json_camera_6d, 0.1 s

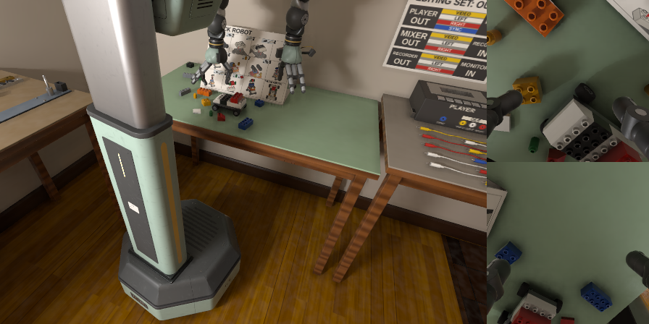R 168 -314 1057, -6 77 63, 30 62 -73, 100, tips 0 -59 145, 23 103 129, 0 58 147, -23 103 129. L -118 -354 1171, -6 78 63, 97 -11 23, 77, tips 0 48 145, 23 -99 132, 0 -47 146, -23 -102 130. Base. Camera 1299, 7 -78 -63
{"right": {"position": [0.168, -0.314, 1.057], "rotation": [0.953, -0.142, 0.268, 0.297, 0.618, -0.727], "gripper": 0.100, "thumb": [0.000, -0.059, 0.145], "index": [0.023, 0.103, 0.129], "middle": [0.000, 0.058, 0.147], "ring": [-0.023, 0.103, 0.129]}, "left": {"position": [-0.118, -0.354, 1.171], "rotation": [-0.244, -0.623, 0.743, 0.968, -0.107, 0.228], "gripper": 0.077, "thumb": [0.000, 0.048, 0.145], "index": [0.023, -0.099, 0.132], "middle": [0.000, -0.047, 0.146], "ring": [-0.023, -0.102, 0.130]}, "base": [0.000, 0.000, 0.000]}

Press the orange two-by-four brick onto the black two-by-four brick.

{"right": {"position": [0.168, -0.314, 1.058], "rotation": [0.953, -0.143, 0.268, 0.297, 0.618, -0.728], "gripper": 0.100, "thumb": [0.000, -0.060, 0.145], "index": [0.023, 0.102, 0.129], "middle": [0.000, 0.058, 0.147], "ring": [-0.023, 0.102, 0.129]}, "left": {"position": [-0.151, -0.367, 1.201], "rotation": [0.102, -0.620, 0.778, 0.993, 0.113, -0.040], "gripper": 0.076, "thumb": [0.000, 0.048, 0.145], "index": [0.023, -0.104, 0.128], "middle": [0.000, -0.046, 0.146], "ring": [-0.023, -0.102, 0.130]}, "base": [0.000, 0.000, 0.000]}
